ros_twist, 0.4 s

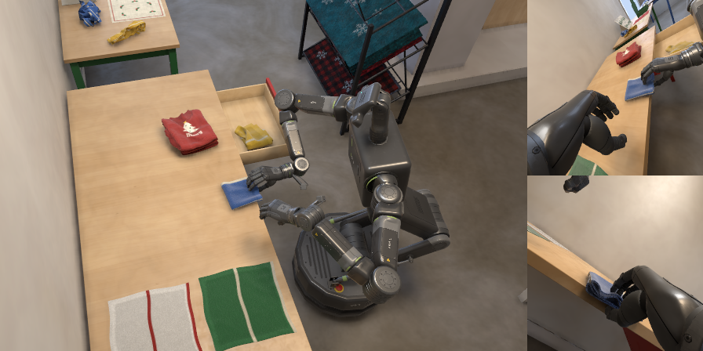R 499 -36 790, 75 23 -63, 60 18 78, 27, tips 15 26 124, 21 68 125, 4 68 125, -13 68 122, -28 70 109. L 448 194 923, 17 -17 -97, -69 69 -24, 40, tips 15 -20 124, 21 -74 125, 4 -75 125, -13 -75 121, -27 -77 109. Base. Camera 667 1136 2383, -11 -61 -78, -99 10 6

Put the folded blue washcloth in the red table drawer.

right_twist: {linear: {x: -0.012, y: -0.003, z: 0.005}, angular: {x: 0.07, y: -0.19, z: 0.00}}
right_gripper: {position: 0.000}
right_thumb: {thumb_x: 0.005, thumb_y: 0.049, thumb_z: -0.015}
right_index: {index_x: 0.000, index_y: -0.028, index_z: -0.007}
right_middle: {middle_x: 0.000, middle_y: -0.018, middle_z: -0.005}
right_ring: {ring_x: 0.000, ring_y: -0.010, ring_z: 0.000}
right_little: {little_x: 0.000, little_y: -0.013, little_z: 0.000}
left_twist: {linear: {x: 0.000, y: 0.000, z: 0.000}, angular: {x: 0.00, y: 0.00, z: 0.00}}
left_gripper: {position: 0.040}
left_thumb: {thumb_x: 0.000, thumb_y: 0.000, thumb_z: 0.000}
left_index: {index_x: 0.000, index_y: 0.000, index_z: 0.000}
left_middle: {middle_x: 0.000, middle_y: 0.000, middle_z: 0.000}
left_ring: {ring_x: 0.000, ring_y: 0.000, ring_z: 0.000}
left_little: {little_x: 0.000, little_y: 0.000, little_z: 0.000}
cmd_vel: {linear: {x: 0.000, y: 0.000}, angular: {z: 0.000}}
